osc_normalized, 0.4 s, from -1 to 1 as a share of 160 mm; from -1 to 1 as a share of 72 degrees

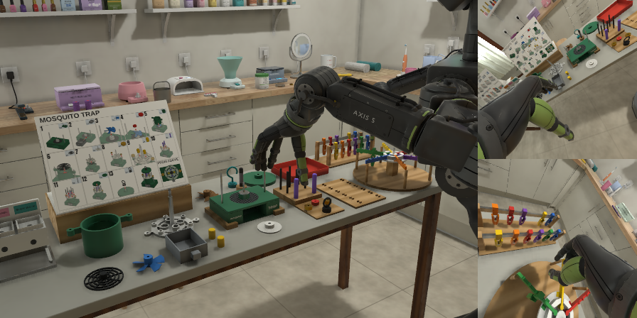R 420 -491 133, -2 1 -100, 36 -93 -1, 10, tips 16 30 125, 15 65 125, 7 43 74, -10 40 66, -21 39 59. L 288 452 311, 0 -1 -100, -94 35 0, 96, tips 15 12 123, 21 -106 124, 4 -106 125, -13 -107 122, -28 -104 102. Base. Camera -143 1212 646, 55 -76 -33, -81 -58 -2

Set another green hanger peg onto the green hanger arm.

[0.343, -0.419, -0.027, 0.002, 0.000, 0.444, 0.78, -0.003, -0.007, 0.000, 0.000, 0.000, 0.000, 0.000, 0.000, 0.000, 0.000, 0.000, 0.000, 0.000, 0.000, 0.000, -0.001, -0.005, 0.002, 0.000, 0.000, 0.000, -1.00, 0.000, 0.000, 0.000, 0.000, 0.000, 0.000, 0.000, 0.000, 0.000, 0.000, 0.000, 0.000, 0.000, 0.000, 0.000, 0.000, 0.000, 0.000]
